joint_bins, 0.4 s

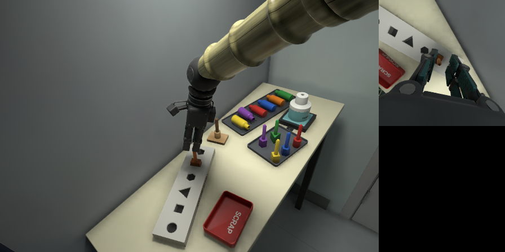R joints 133 -10 -12 83 36 -46 -61, 912 -188 924, 20 16 -97, 60 -80 -1, 30. Torso joints 533. Camera 551 170 1397, 55 -55 -63, -77 -63 -13

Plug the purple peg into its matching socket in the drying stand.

147 141 121 152 125 131 114 69 128
